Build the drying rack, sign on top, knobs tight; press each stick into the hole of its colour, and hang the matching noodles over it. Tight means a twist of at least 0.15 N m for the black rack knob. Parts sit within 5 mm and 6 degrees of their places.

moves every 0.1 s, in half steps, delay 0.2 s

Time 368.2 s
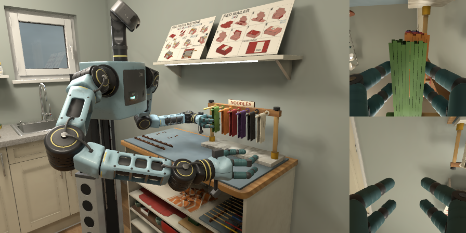C512 R554569416592500540460500592036t518474631i519526631m481526631r481474631e430548392 L558577577566499424575495565036t519526630i519474631m481474631r481526630e453573587

hold
hold
hold
hold
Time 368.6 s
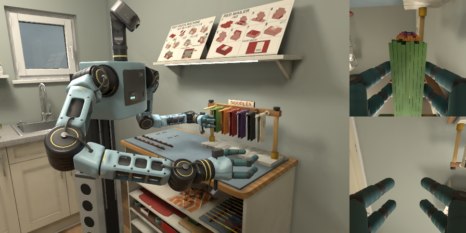C512 R554569416592500540460500592036t518474631i519526631m481526631r481474631e430548392 L560577578566499425575495566036t519526630i519474631m481474631r481526630e454573587

hold
L497498499
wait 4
L498498501e488486530
Le480468559
Le476452579
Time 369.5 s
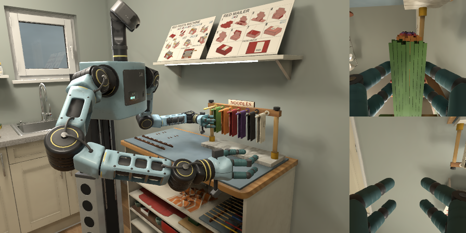C512 R554570416592500540460500592036t518474631i519526631m481526631r481474631e430548392 L560577578566499425575495566036t519526630i519474631m481474631r481526630e454572588

Le483444582
L496500502e490450570
Le494468543
hold
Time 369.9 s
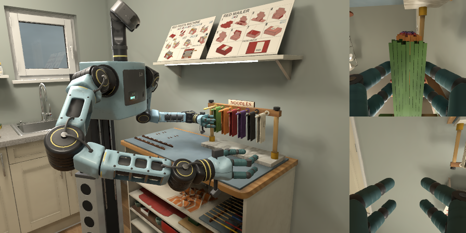C512 R554569416592500540460500592036t518474631i519526631m481526631r481474631e430548392 L560577578566499425575495566036t519526630i519474631m481474631r481526630e450564602

hold
hold
hold
Lt500498500i500505499m500505499r500496499
Lt500499500i500501500m500501500r500499500
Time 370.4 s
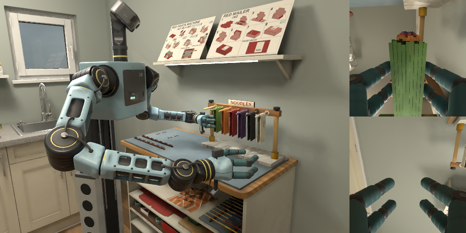C512 R554569416592500540460500592036t518474631i519526631m481526631r481474631e430548392 L560577578566499425575495566036t519526630i519474631m481474631r481526630e450562604

Lt500502500i500498500m500498500r500502500
Lt500503500i500496500m500496500r500503500
Lt500506500i500493500m500493500r500506500
Lt500506500m500493500r500506500
Lm500495500
hold
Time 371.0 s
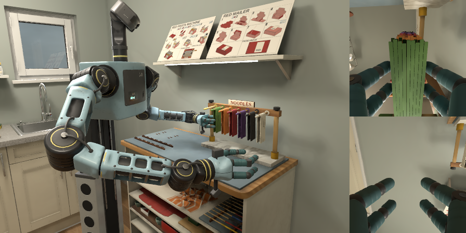C512 R554569416592500540460500592036t518474631i519526631m481526631r481474631e430548392 L560577578566499425575495566045t519530631i519469631m481469631r481530631e450562604

L495500503
L487500511
L478500520
L469500524
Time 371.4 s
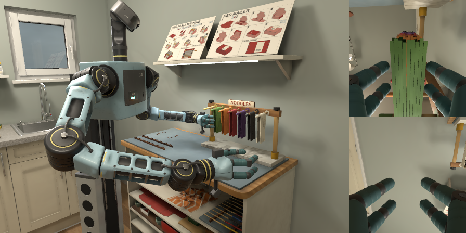C512 R554569416592500540460500592036t518474631i519526631m481526631r481474631e430548392 L559577578566499425575495566051t519533631i519466631m481466631r481534631e449562604

L461502521498498501500
L458510514498496505500
L457520508495490513500t500499500i500502500m500502500r500498500
L465536502491480527500t500496500i500508499m500508499r500493500
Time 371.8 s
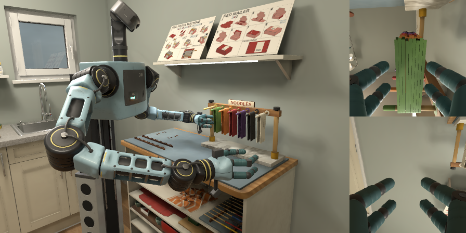C512 R554569416592500540460500592036t518474631i519526631m481526631r481474631e430548392 L554578582566499425575495566051t519534631i519466631m481466631r481534631e444560604

L472550494485470538500t500499500i500502500m500502500r500499500
L480558486477462545500i500499500
L486558476470458548500m500497500
L490552467465456546500i500498500m500498500
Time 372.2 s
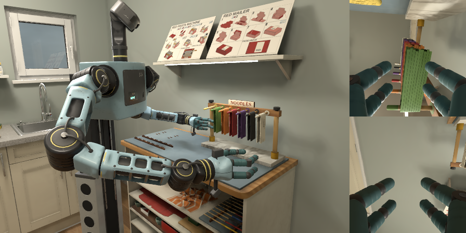C512 R554569416592500540460500592036t518474631i519526631m481526631r481474631e430548392 L549585582575507434565512575045t519531631i519470631m481470631r481530631e435558601

L493546459460456546500
L495540453459458544500
L497534448459460544500
L499528443460464546500
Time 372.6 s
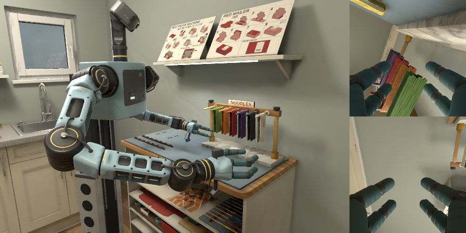C512 R554569416592500540460500592036t518474631i519526631m481526631r481474631e430548392 L548594576587518453536544583049t519532631i519468631m481468631r481532631e429556598

L499524438467468550500
L499520434475476553500
L499520431487486555500
L499518429502496555500
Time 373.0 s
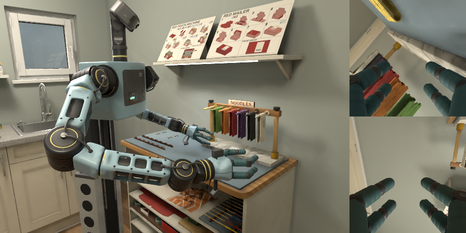C512 R554569415592500540460500592036t518474631i519526631m481526631r481474631e430548392 L548599566588534466502568574049t519532631i519468631m481468631r481532631e436549611

L498516432515504553500
L497514435525508550500e683444532
L498510441527508549500e647478499
L499508443525500550500
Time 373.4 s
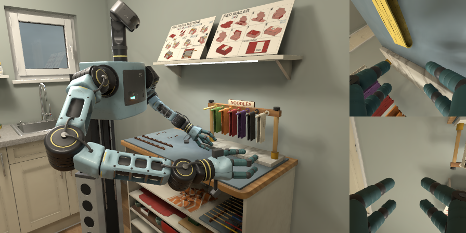C512 R554569416592500540460500592036t518474631i519526631m481526631r481474631e430548392 L548603553574560469478564573049t519532631i519468631m481468631r481532631e468537625

L496506437520490555500
L494506429515482562500
L494506425513480567500
L495506427516480568500
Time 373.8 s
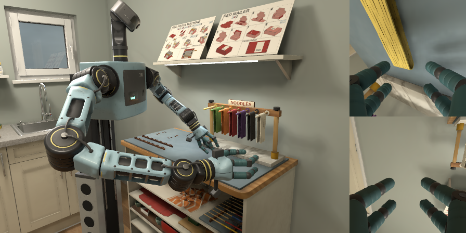C512 R554569416592500540460500592036t518474631i519526631m481526631r481474631e430548392 L548606543552583481459544580049t519532631i519468631m481468631r481532631e483547617

L494504434519482566500
L494502447518486558500
L494498461517490547500
L497498479510494529500
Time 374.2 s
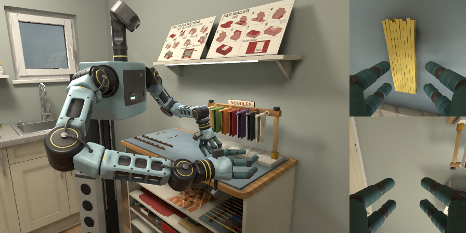C512 R554570416592500540460500592036t518474631i519526631m481526631r481474631e430548392 L546608531517598495437515576049t519532631i519468631m481468631r481532631e496561596

hold
hold
hold
hold
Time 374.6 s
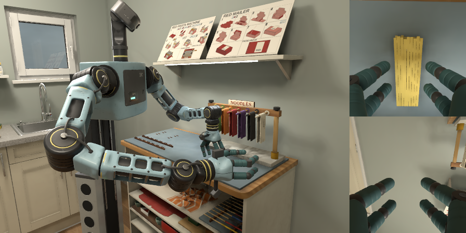C512 R554570415592500540460500592036t518474631i519526631m481526631r481474631e430548392 L545608527500600501433499575049t519532631i519468631m481468631r481532631e501562589

L498500501
hold
L498506501
L498514501
L498524501
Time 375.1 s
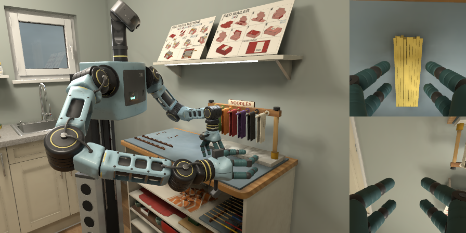C512 R554569415592500540460500592036t518474631i519526631m481526631r481474631e430548392 L545608527500600500433500575049t519532631i519468631m481468631r481532631e500562589

L497530499
L497532499
L497528499499500498500t500498500i500502500m500502500r500498500
L498520501t500495500i500505500m500505500r500495500
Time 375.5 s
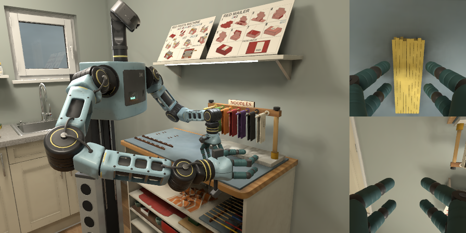C512 R554569416592500540460500592036t518474631i519526631m481526631r481474631e430548392 L545613527500600501433499575049t519532631i519468631m481468631r481532631e500563588

hold
Lt500496500i500505500m500505500r500496500
Lt500496500i500505500m500505500r500496500
Lt500496500i500505500m500505500r500496500
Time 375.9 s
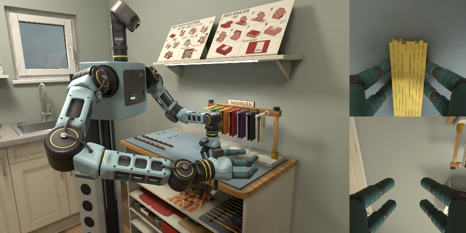C512 R554569415592500540460500592036t518474631i519526631m481526631r481474631e430548392 L545616527500600500433500575040t519528631i519472631m481472631r481528631e499564588

Lt500500501i500501500m500501500r500499500
Lt500497500i500506499m500506499r500494499
Lt500495499i500508498m500508498r500492498
L498486501
L498470501499500498500
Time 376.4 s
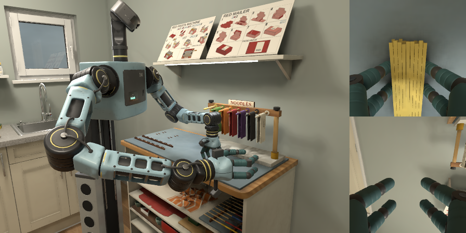C512 R554569415592500540460500592036t518474631i519526631m481526631r481474631e430548392 L545616527500600500433500575036t519526631i519474631m481474631r481527631e499564588

L503458501493500490500
L510454502486500480500
L516462501476498465500
L523474502467496452500
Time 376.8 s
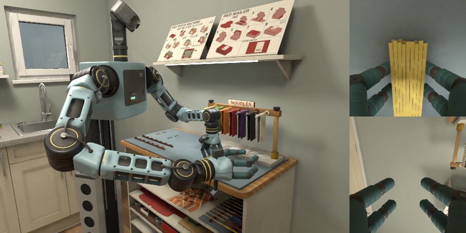C512 R554570415592500540460500592036t518474631i519526631m481526631r481474631e430548392 L546610527505600497433506574035t519526631i519475631m481475631r481526630e498562591

L526482503458494443500
L529484504454490438500
L526482503453486436500
L525482501451482437500
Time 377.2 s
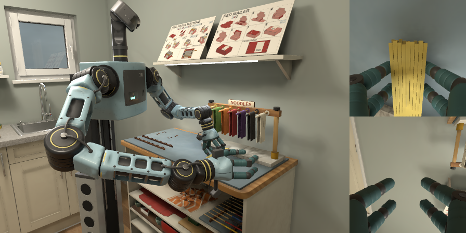C512 R554569416591500540460500591036t518474631i519526631m481526631r481474631e430548392 L552606527536590476438542566035t519526631i519475631m481475631r481526630e488560603

L521478501453482436500
L518476505457482436500
L512474507465484433500
L508472512474488430500
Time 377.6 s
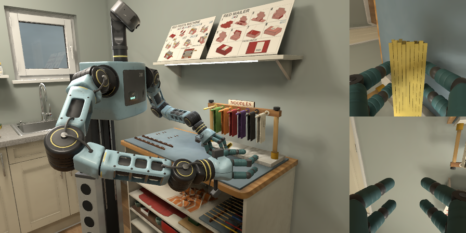C512 R554569416591500540460500591036t518474631i519526631m481526631r481474631e430548392 L557601526569561461456578544035t519526631i519475631m481475631r481526630e471561607

L502472517486494427500
L496472520500502427500
L489472523511508428500
L482472527521514429500
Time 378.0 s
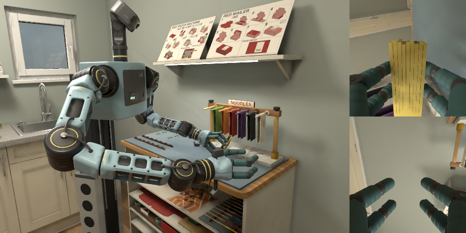C512 R554569416592500540460500592036t518474631i519526631m481526631r481474631e430548392 L559595529588522459492594532035t519526631i519475631m481475631r481526630e447569592

L477472534528518430500e450508402
L471470541533520432500e478504446
L465466551539520434500
L459464558542522437500
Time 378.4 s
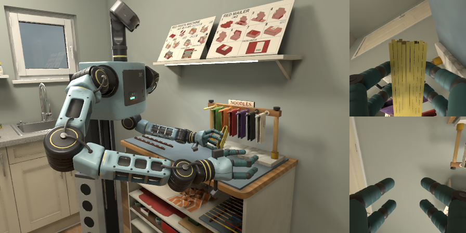C512 R554570415592500540460500592036t518474631i519526631m481526631r481474631e430548392 L556589533586492450534583545035t519526631i519475631m481475631r481526630e436571574

L451462569546522439500
L445462578552520443500
L438464591558516449500
L430466602563512456500
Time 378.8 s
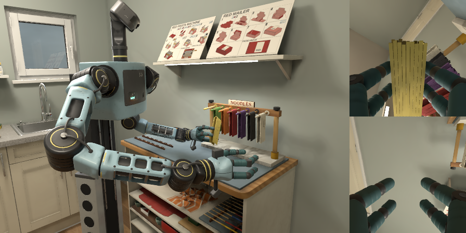C512 R554569415592500540460500592036t518474631i519526631m481526631r481474631e430548392 L547582544573479435565549557035t519526631i519475631m481475631r481526630e435569579

L431472610563506465500
L437476611563502474500
L457484597549500482500
L479490575535498489500
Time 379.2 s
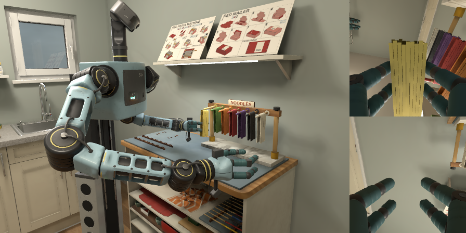C512 R554569416591500540460500591036t518474631i519526631m481526631r481474631e430548392 L535577562566491425575509565035t519526631i519475631m481475631r481526630e427561589

L494494547517498494500
L501498524507498496500
hold
hold
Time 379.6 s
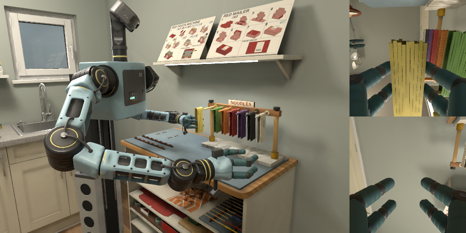C512 R554569416592500540460500592036t518474631i519526631m481526631r481474631e430548392 L533576572566500425575495566035t519526631i519475631m481475631r481526630e425557593

hold
L504502503
L510504506
L518504514497498499500
L522504518
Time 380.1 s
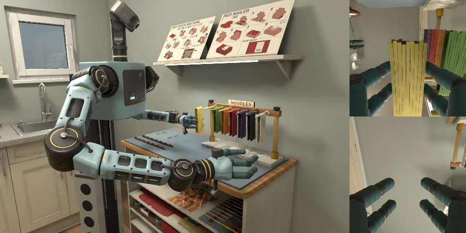C512 R554569416592500540460500592036t518474631i519526631m481526631r481474631e430548392 L534576573566500425575495566035t519526631i519475631m481475631r481526630e426557593

L528502526
L536498532500498500500
L542496540500496500500
L547496541
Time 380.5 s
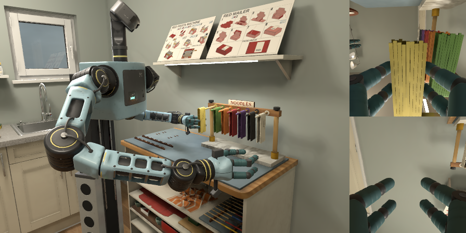C512 R554569416592500540460500592036t518474631i519526631m481526631r481474631e430548392 L539577577567498425574496567035t519526631i519475631m481475631r481526630e431559596

L548498543500496500500
L545498542502496499500
L537502535
L526504525
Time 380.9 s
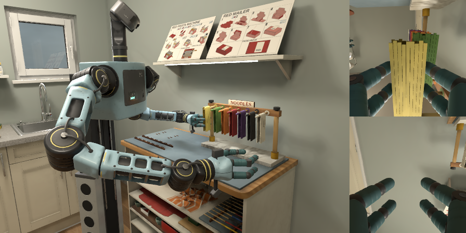C512 R554569416592500540460500592036t518474631i519526631m481526631r481474631e430548392 L547577584568498427573495568035t519526631i519475631m481475631r481526630e439561600

L513504513500498500500
hold
hold
hold
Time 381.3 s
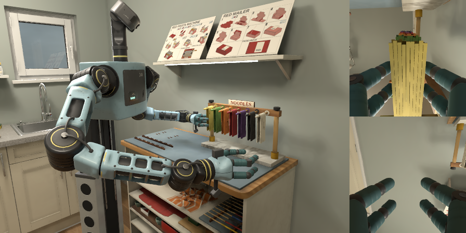C512 R554569416592500540460500592036t518474631i519526631m481526631r481474631e430548392 L551577588569499427573495569035t519526631i519475631m481475631r481526630e443562602

hold
Lt500497499i500505499m500504499r500496499
Lt500499500i500502500m500501500r500498500
Lt500501500i500499500m500499500r500501500
Lt500503500i500497500m500497500r500503500
Lt500505500i500495500m500495500r500505500
Lt500508500i500492500m500492500r500508500
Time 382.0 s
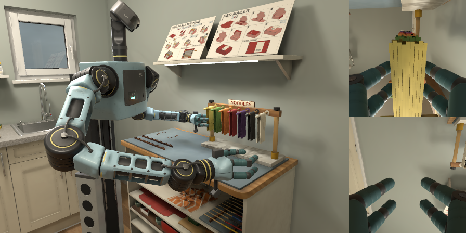C512 R554569416592500540460500592036t518474631i519526631m481526631r481474631e430548392 L551577587569499428572495569037t519527631i519473631m481473631r481527631e443562602

Lt500508500i500494500m500494500r500509500
Lt500507500r500504500
L496500502t500505500
L489500510500492500500
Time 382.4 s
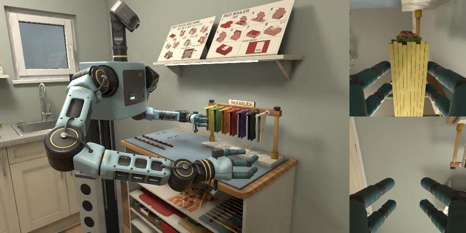C512 R554569416592500540460500592036t518474631i519526631m481526631r481474631e430548392 L551577587569499428572495569051t519534631i519467631m481467631r481534631e443562602

L479500517500484500500
L469500524500476500500t500501500
L462500528500476500500t500498500
L459496529497482499500t500497500
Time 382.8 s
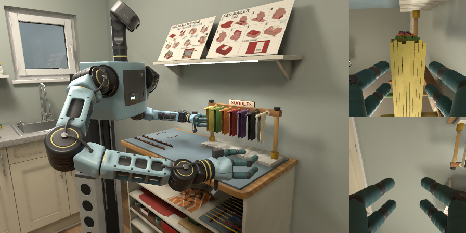C512 R554569416592500540460500592036t518474631i519526631m481526631r481474631e430548392 L549578589573499432568495573055t519538631i519466631m481466631r481535631e438561599

L459488529494494501500t500497500
L461470526484510503500t500498500
L463450520474524506500
L460428513463536507500
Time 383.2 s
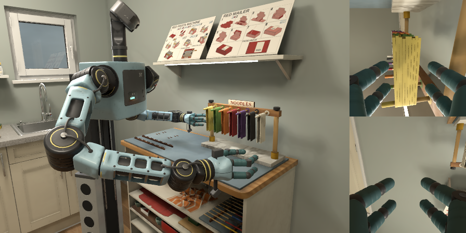C512 R554569416592500540460500592036t518474631i519526631m481526631r481474631e430548392 L542576594579498439561497579053t519535631i519466631m481466631r481535631e432559596

L450412507458546505500
L434404501457552503500
L416406497462552499500
L398428492477548494500
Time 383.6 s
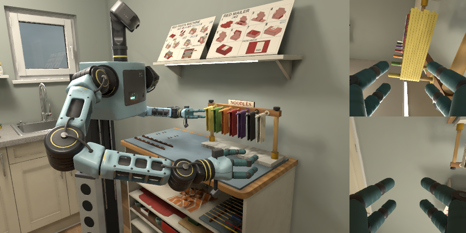C512 R554569416592500540460500592036t518474631i519526631m481526631r481474631e430548392 L535564596564486425576515563052t519534631i519466631m481466631r481535631e433554603

L388458490496540487500
L396504489520526481500
L412542490539514479500
L440566492548502479500
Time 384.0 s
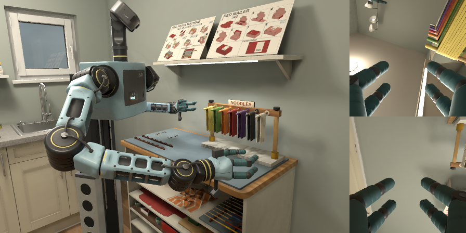C512 R554569416592500540460500592036t518474631i519526631m481526631r481474631e430548392 L517552595542476413590518539052t519534631i519466631m481466631r481535631e428550604

L466570494546496484500
L485550496530496489500
L495526498
L497508499506500499500
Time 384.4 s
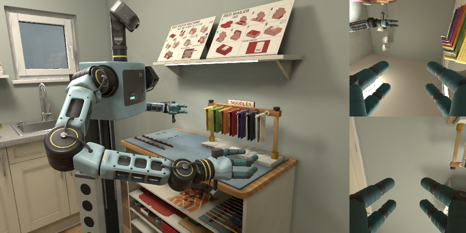C512 R554569416592500540460500592036t518474631i519526631m481526631r481474631e430548392 L507563593540495408592498540052t519534631i519466631m481466631r481535631e424549601

hold
hold
hold
hold
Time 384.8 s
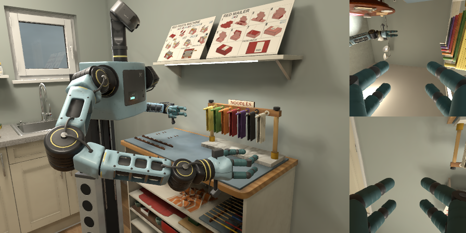C512 R554569416592500540460500592036t518474631i519526631m481526631r481474631e430548392 L507565593540499408592495540052t519534631i519466631m481466631r481535631e424549601

hold
hold
hold
hold
